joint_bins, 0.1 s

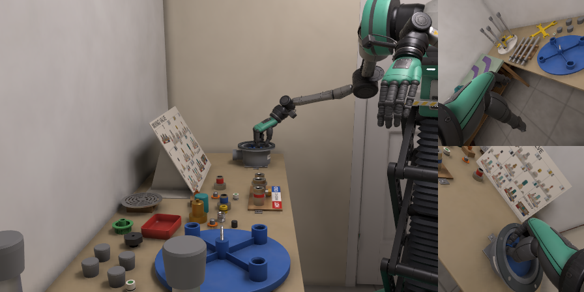R joints -43 11 73 77 82 -46 -60, -47 -690 80, 3 -10 -99, 78 -62 9, 0, tips 14 37 124, 16 55 126, 7 45 63, -11 43 56, -22 42 51. L joints 57 11 -58 99 22 -99 60, 495 -39 344, 0 0 -100, -100 0 0, 96, tips 15 12 123, 21 -106 124, 4 -106 125, -13 -107 122, -28 -104 102. Torso joints 363. Base. Camera 1491 198 508, -79 -57 -23, -58 81 -2

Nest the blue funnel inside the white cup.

128 128 128 128 128 128 128 15 128 128 128 128 128 128 128 126 130 128 128 129 128 129 130 128 128 128 128 128 128 128 255 128 128 128 128 128 128 128 128 128 128 128 128 128 128 128 128 128 128 128
